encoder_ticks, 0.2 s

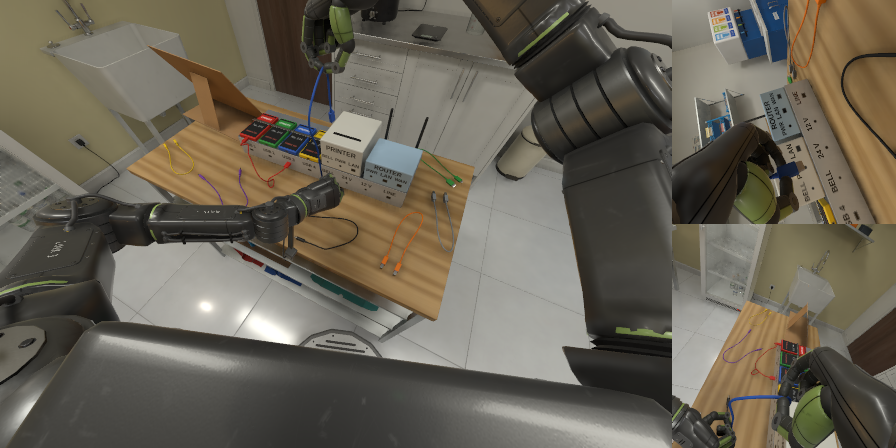R joints 100 7 -65 63 95 -79 7, 530 86 414, -16 11 -98, 57 82 0, 0, tips 18 36 106, 21 49 108, 7 45 63, -10 43 56, -22 42 51. L joints 59 48 -91 123 -13 -48 11, 506 92 144, 89 16 -42, -19 98 -3, 4, tips 18 -32 106, 19 -59 108, 7 -43 73, -10 -40 65, -22 -39 59. Torso joints 468. Base. Head 7 57. Camera 94 10 603, 54 7 -84, 12 -99 0
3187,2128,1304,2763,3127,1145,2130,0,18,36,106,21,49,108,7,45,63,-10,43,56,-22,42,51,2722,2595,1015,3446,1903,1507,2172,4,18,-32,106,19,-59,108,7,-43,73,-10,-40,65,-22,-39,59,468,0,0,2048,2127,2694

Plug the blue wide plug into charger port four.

3187,2128,1304,2763,3127,1145,2129,0,18,42,104,21,42,104,7,45,63,-10,43,56,-21,41,52,2722,2595,1015,3446,1903,1507,2172,0,18,-37,103,19,-52,104,7,-43,71,-10,-40,62,-21,-40,56,468,0,0,2048,2127,2694
